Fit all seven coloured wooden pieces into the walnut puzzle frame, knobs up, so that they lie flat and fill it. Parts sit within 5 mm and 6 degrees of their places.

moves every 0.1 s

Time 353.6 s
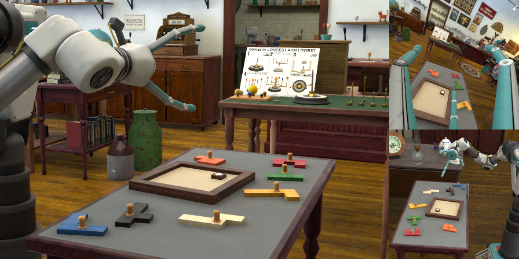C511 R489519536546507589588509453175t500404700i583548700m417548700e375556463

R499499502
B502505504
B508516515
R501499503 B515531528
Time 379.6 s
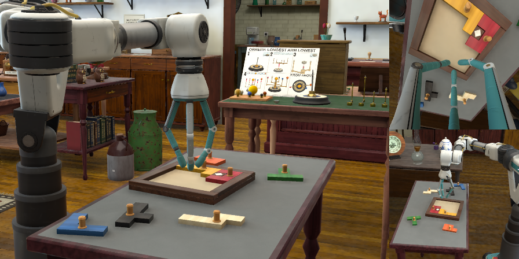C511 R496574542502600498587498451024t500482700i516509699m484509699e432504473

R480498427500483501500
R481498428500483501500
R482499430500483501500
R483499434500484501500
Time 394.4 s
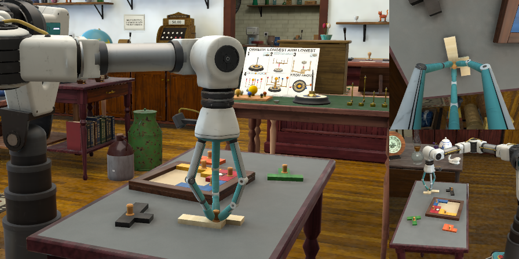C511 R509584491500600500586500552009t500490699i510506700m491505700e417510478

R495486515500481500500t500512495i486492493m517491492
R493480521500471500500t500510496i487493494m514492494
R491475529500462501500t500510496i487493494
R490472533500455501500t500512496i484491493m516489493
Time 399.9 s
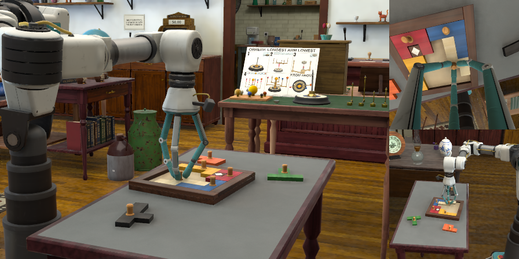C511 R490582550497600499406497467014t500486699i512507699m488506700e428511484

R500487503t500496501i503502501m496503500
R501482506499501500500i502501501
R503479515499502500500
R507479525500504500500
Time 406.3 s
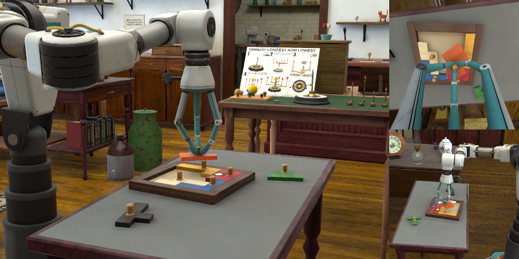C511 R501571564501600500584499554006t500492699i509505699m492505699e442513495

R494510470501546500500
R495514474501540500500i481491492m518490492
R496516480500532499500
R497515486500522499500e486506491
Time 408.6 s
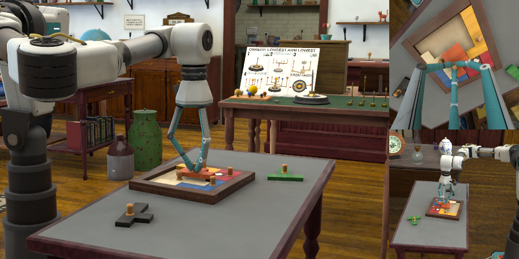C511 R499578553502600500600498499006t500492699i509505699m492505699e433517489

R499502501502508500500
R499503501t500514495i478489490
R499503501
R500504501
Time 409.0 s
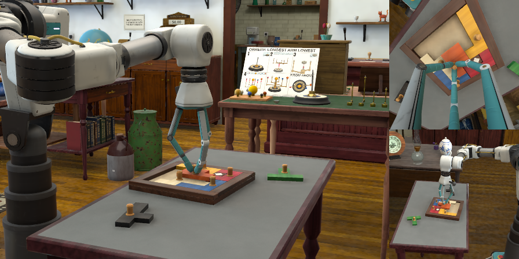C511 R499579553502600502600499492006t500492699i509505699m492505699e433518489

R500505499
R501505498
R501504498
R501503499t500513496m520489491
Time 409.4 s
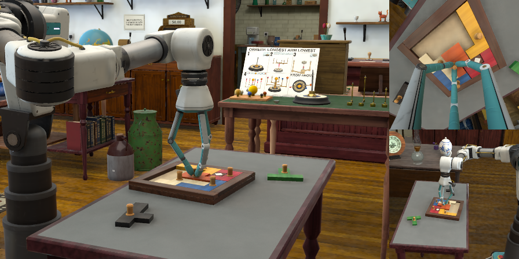C511 R499581553502600502600499492006t500492699i509505699m492505699e432518488

hold
Ri479490491
Rt500512495i480491491m519490491
Rt500511496i482491492m517491492
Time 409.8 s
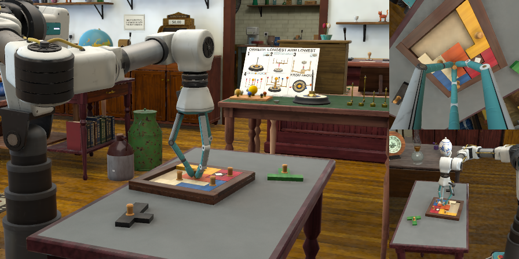C511 R499582552502600502600499492006t500491699i509505699m492505699e432519488

Rt500510496i483492492m516492493
Ri482491492m517491492
R499499501t500508497i486493494m513493494
Rt500503499i495498498m505498498
R499500501t500499500i501500500m499500500
Ri501501500m499500500
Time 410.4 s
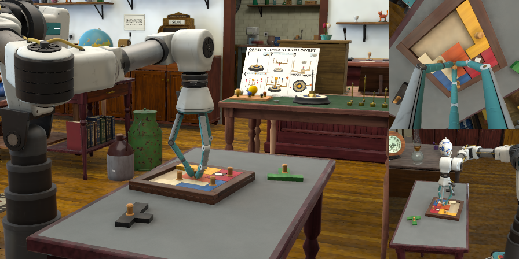C511 R499582552502600502600499492009t500491699i510506699m491506699e432519488

Rt500498500i501501500m498501500
R499499501t500498500i501501500m498501500
R499498501t500494500i505503500m495503500
R499495501t500494500
R499492501t500495500
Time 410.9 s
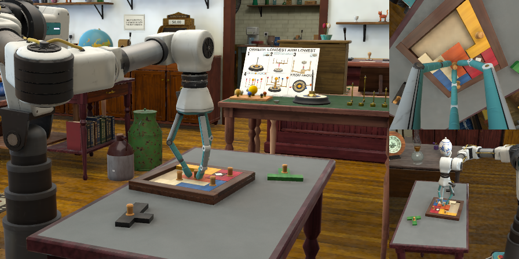C511 R499582552502600502600499492018t500486699i514508699m487508699e432519488

R499487500
R498483498m499500500
R493479491
R487479482
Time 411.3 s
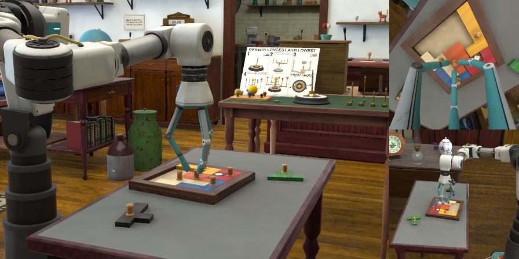C511 R499579552502600502600498492023t500482699i516510699m485509699e432517488

R480482470
R474486461
R469491452
R465495447499500501500e445489473
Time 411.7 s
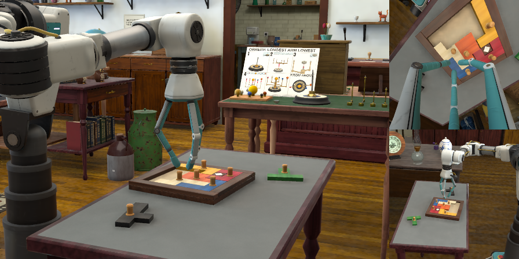C511 R494573543502600502600498492024t500482699i516510699m484509699e421514481

R463497443e441488475
R462498442e439487478
R462498442499500501500
R462499442
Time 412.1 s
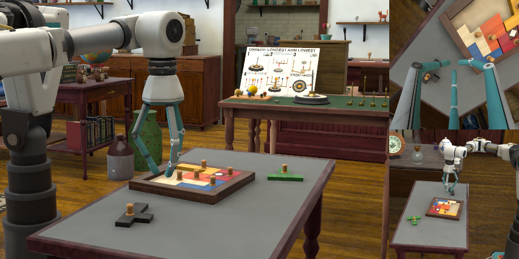C511 R481573522501600501600499492024t500482699i516510699m484509699e403510473

R464502445
R466506449499500501500
R471510457
R477512465
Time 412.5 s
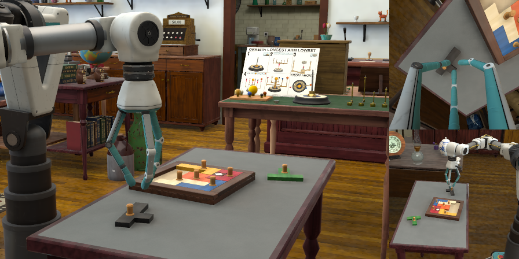C511 R471574506501600501600499492024t500482699i516510699m484509699e386507470

R484511476
R491509486
hold
R498502499499500500500
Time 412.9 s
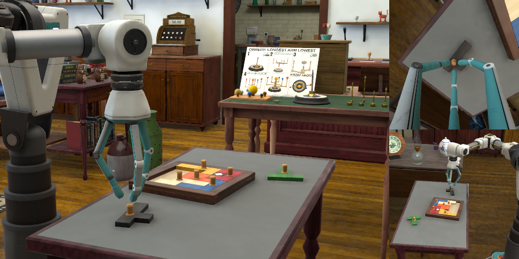C511 R467578499500600501600500492024t500482699i516510699m484509699e380507469

hold
R499499501
hold
hold
R500504501
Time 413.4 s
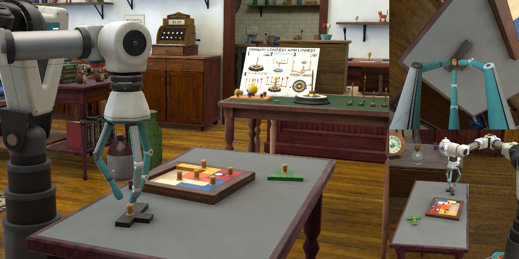C511 R467578499500600500600500492024t500482699i516510699m484509699e380507469

R500508502
R500513502
R500515501
R500513501
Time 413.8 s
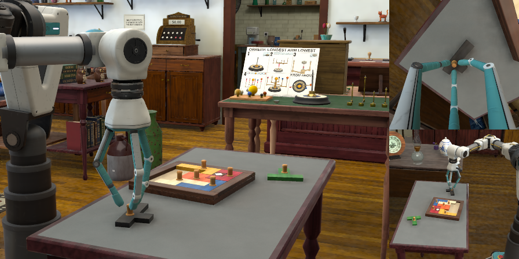C511 R467582499500600500600500492024t500482699i516510699m484509699e380508470

R500509501500501500500
hold
hold
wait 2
R499500501t500504500i496498500m504498500
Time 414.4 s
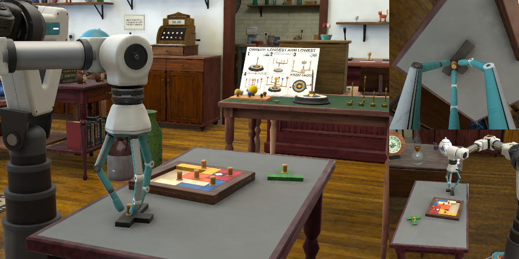C511 R467584499500600500600500491024t500482699i516510699m484509699e380509470

hold
Rt500504500i496498500
Rt500504500i496497500m504498500
Rt500504500m504498500
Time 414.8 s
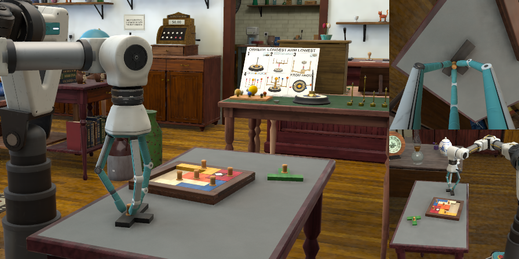C511 R467585499500600500600500491013t500487699i511507699m489507699e380509470

R500499503t500500501i499499500m501499500
R500496507t500505498i493496497m507496497
R502493514500501500500t500511496i485491494m514492494
R504486526500503500500t500516494i480488491m520489491
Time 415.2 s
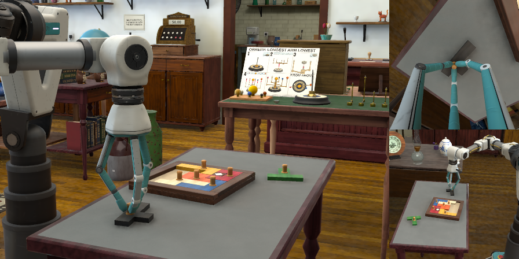C511 R467584500500600500600500491007t500490699i509505699m492505698e381509470

R506480538500505500500t500515494i480488491m519489491e520499501
R509475551500507500500m519489491
R510472561500509500500t500515494m520488491
R511473568500510500500i480488490
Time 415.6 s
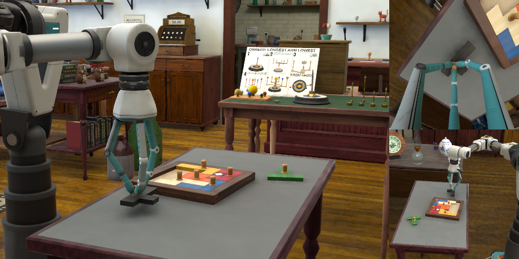C511 R469579511500600500599500486006t500491698i508505699m492505698e389509470

R512475571500510499500i479487490m521488490
R512480573500510499500t500515494
R512486572500510499500e556506516
R512492570500510500500i478487489e557506519
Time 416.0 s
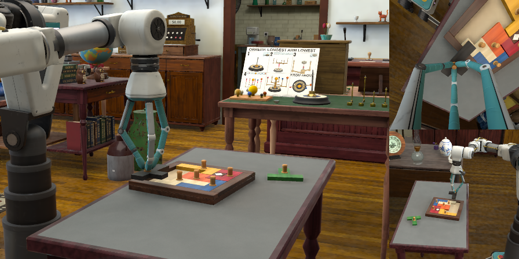C511 R474571535501600499597499474006t500491698i508505699m492505698e406511474

R510498565500509500500
R509505557500508500500
R507510546500506499500
R504514532
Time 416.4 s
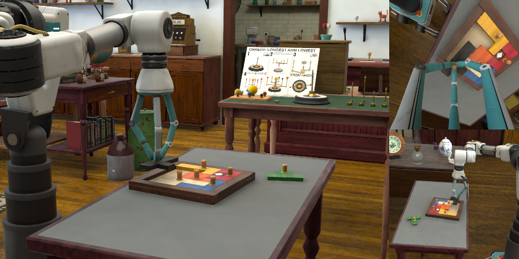C511 R476572553501600499594499466006t500491698i508505698m492505698e422514481

R502516519501503499500
R500514510
R500512504
R499507502500500500500
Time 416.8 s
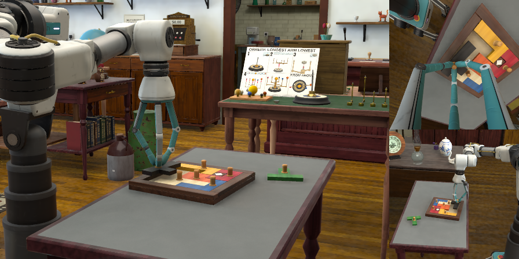C511 R477577558501600500593499463006t500491698i508505698m492505698e425517483

hold
hold
hold
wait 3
R500500501500497499500
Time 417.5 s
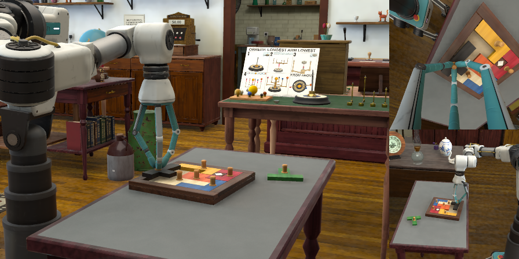C511 R477578558501600499593498464006t500491698i508505698m492505698e425518484

R500501501501494497500
R500503501501493497500
R499504501
R499504501
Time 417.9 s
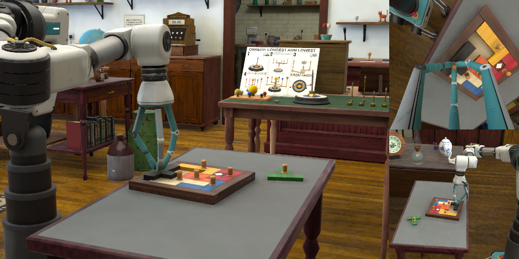C511 R477579558504600501595496469006t500491698i508505698m492505698e423519483

R499505501
R498505501
R497505500
R497504500
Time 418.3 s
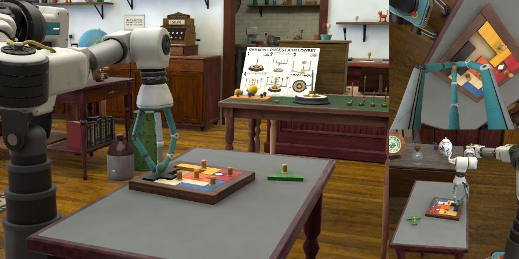C511 R477581558504600501595496470006t500491698i508505698m492505698e422520483

R497503500
hold
R498500501
hold
hold
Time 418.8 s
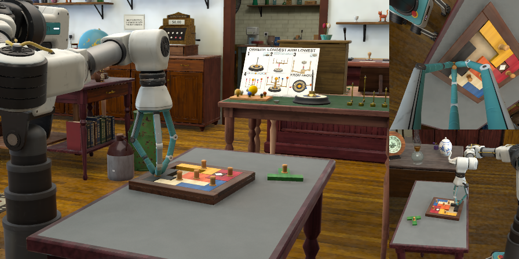C511 R476582557504600501595496470006t500491698i508505698m492505698e422520482

R499500501t500507497i489493495m511493495
Rt500499500i500499500m500499500
Ri501500500m499500500
Rt500499500i501501500m499501500
Rt500498500i501501500m498501500
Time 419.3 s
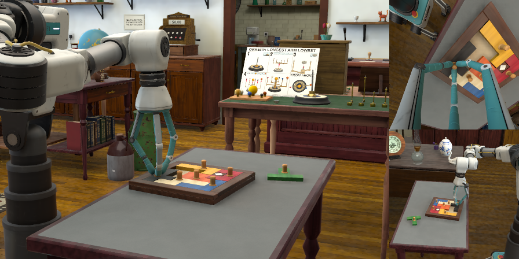C511 R476582557504600501595496470010t500489698i510507699m490506699e422520482

R499498501t500497500i502501500m498501500
R499495501t500495501i505502500m495502500
R499492501t500495501
R501487502m496502501
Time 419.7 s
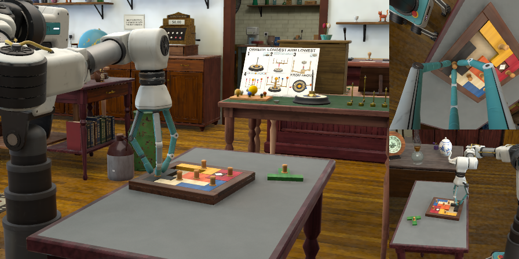C511 R476581557504600501595496470021t500483699i515509699m486508699e422520482

R504483503
R514480505499499500500t500499500
R526479508
R541482511499498501500
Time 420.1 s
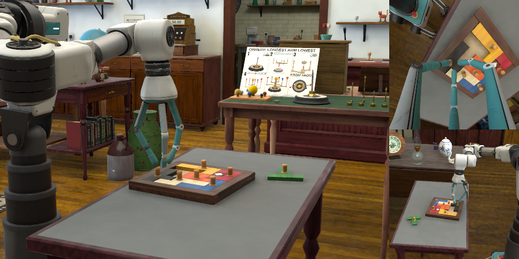C511 R481576558504600500595496470023t500482699i515509699m484509700e425517484

R553486514500497501500e539491523
R563491516500496501500
R569495517500496501500
R572498518500496501500
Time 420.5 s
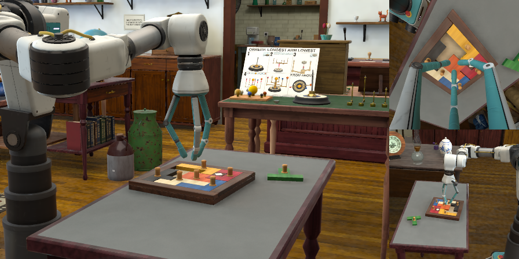C511 R500573563502600500597498474023t500482699i515509699m484509700e438515492

R574499519499496500500
R574499519499495500500
R574499519499495500500
R574499519500495500500e542489552
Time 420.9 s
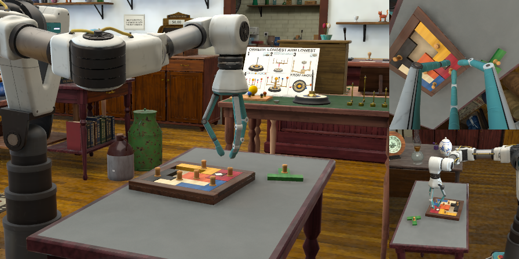C511 R520573568500600500598500478023t500482699i515509699m484509700e453514507

R574499519500496500500
R571502518500496500500
R567505517500496499500
R558510514
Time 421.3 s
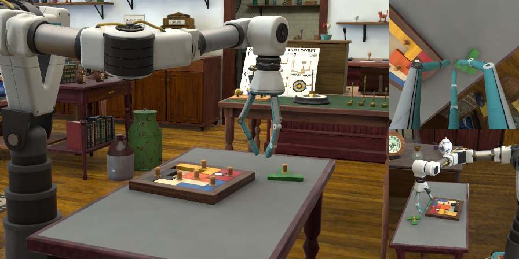C511 R544574575499600500599501483023t500482699i515509699m484509700e465510525

R547512512499497499500
R532512508
R519510505
hold
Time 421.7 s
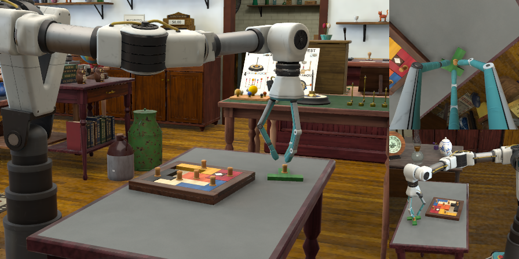C511 R555578577499600500599501485023t500482699i515509699m484509700e470509540

hold
hold
hold
hold
R499503502
